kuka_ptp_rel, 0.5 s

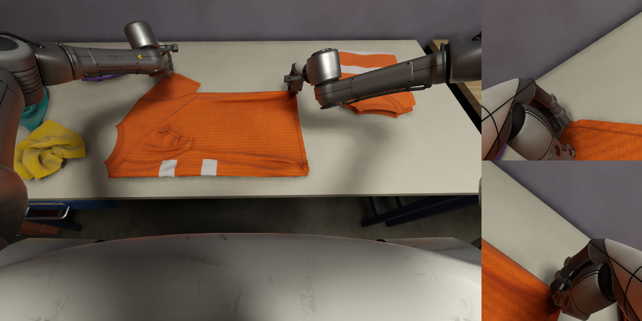R joints 78 55 -109 105 24 -48 104, 705 -198 889, 9 0 -100, 100 2 9, 0, tips 19 49 131, 27 63 135, 7 62 135, -11 56 131. L joints 71 47 -94 71 48 -41 77, 834 294 872, 3 0 -100, -99 -16 -3, 26, tips 15 -30 134, 25 -72 136, 6 -72 135, -11 -72 131. Torso joints 755. Base. Head 0 62. Camera 122 0 1434, 46 0 -89, 0 -100 0

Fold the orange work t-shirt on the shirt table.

L: PTP_REL {A1 -1.17, A2 -2.29, A3 -0.42, A4 -3.82, A5 0.83, A6 1.77, A7 -1.19}
L: GRIP(43.0)
L: SET_thumb({thumb_x -1.1, thumb_y 6.3, thumb_z 0.0})
L: SET_index({index_x 0.0, index_y -6.2, index_z 0.0})
L: SET_middle({middle_x 0.0, middle_y -6.7, middle_z 0.1})
L: SET_ring({ring_x 0.0, ring_y -7.0, ring_z 0.0})
